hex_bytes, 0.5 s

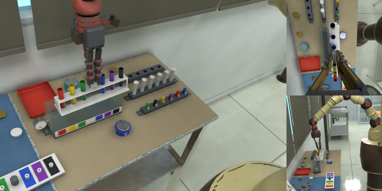R -68 561 643, 10 99 -7, 57 -12 -81, 13. Camera 782, 11 69 71, 99 -16 0

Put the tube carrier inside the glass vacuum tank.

7846A0865800800800F2C
